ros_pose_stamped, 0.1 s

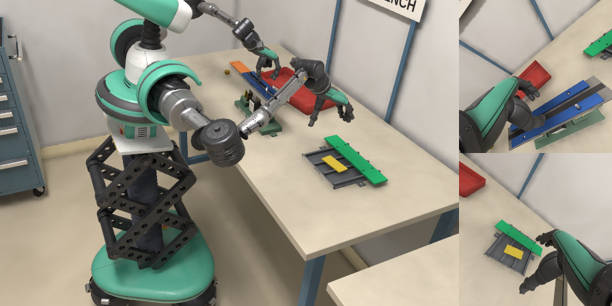R 494 -402 1069, 1 0 -100, 100 0 1, 96, tips 15 -12 123, 21 106 124, 4 106 125, -13 107 122, -28 104 102. L 493 -5 1036, 0 0 -100, -100 0 0, 40, tips 15 -19 124, 24 -74 126, 7 -74 125, -10 -40 66, -22 -40 59. Base. Camera -258 -1314 1750, 34 74 -58, 92 -40 2
right_pose: {position: {x: 0.4943, y: -0.4015, z: 1.0695}, orientation: {x: 0.707, y: 0.708, z: 0.003, w: 0.003}}
right_gripper: {position: 0.0960}
right_thumb: {thumb_x: 0.0149, thumb_y: -0.0120, thumb_z: 0.1231}
right_index: {index_x: 0.0211, index_y: 0.1057, index_z: 0.1242}
right_middle: {middle_x: 0.0040, middle_y: 0.1063, middle_z: 0.1253}
right_ring: {ring_x: -0.0125, ring_y: 0.1067, ring_z: 0.1216}
right_little: {little_x: -0.0281, little_y: 0.1044, little_z: 0.1022}
left_pose: {position: {x: 0.4931, y: -0.0048, z: 1.0357}, orientation: {x: -0.709, y: 0.706, z: 0.002, w: 0.001}}
left_gripper: {position: 0.0399}
left_thumb: {thumb_x: 0.0152, thumb_y: -0.0190, thumb_z: 0.1243}
left_index: {index_x: 0.0241, index_y: -0.0741, index_z: 0.1256}
left_middle: {middle_x: 0.0065, middle_y: -0.0735, middle_z: 0.1250}
left_ring: {ring_x: -0.0099, ring_y: -0.0400, ring_z: 0.0660}
left_little: {little_x: -0.0218, little_y: -0.0396, little_z: 0.0592}
base: {forward: 0.0000, left: 0.0000, turn_left: 0.000}

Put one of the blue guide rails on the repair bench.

right_pose: {position: {x: 0.4943, y: -0.4014, z: 1.0695}, orientation: {x: 0.707, y: 0.708, z: 0.003, w: 0.003}}
left_pose: {position: {x: 0.4933, y: -0.0050, z: 1.0313}, orientation: {x: -0.709, y: 0.706, z: 0.002, w: 0.001}}
left_gripper: {position: 0.0255}
left_thumb: {thumb_x: 0.0152, thumb_y: -0.0280, thumb_z: 0.1243}
left_index: {index_x: 0.0241, index_y: -0.0681, index_z: 0.1256}
left_middle: {middle_x: 0.0065, middle_y: -0.0696, middle_z: 0.1249}
left_ring: {ring_x: -0.0099, ring_y: -0.0399, ring_z: 0.0660}
left_little: {little_x: -0.0217, little_y: -0.0396, little_z: 0.0593}
